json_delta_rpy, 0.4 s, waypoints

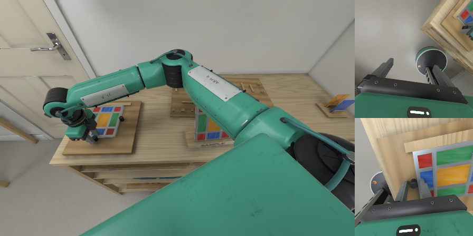R 540 140 42, 0 0 -100, 90 -44 0, 32. L 384 402 274, 0 0 -100, 0 -100 0, 110. Base. Head -28 52. Camera 121 -33 544, 54 -29 -79, -47 -88 0

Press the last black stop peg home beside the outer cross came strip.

{"right": {"position": {"x": -0.8, "y": 0.2, "z": 11.0}}, "left": {"position": {"x": -0.1, "y": 0.0, "z": 0.0}, "rotation": {"roll": 0.1, "pitch": -0.1, "yaw": 0.0}}}
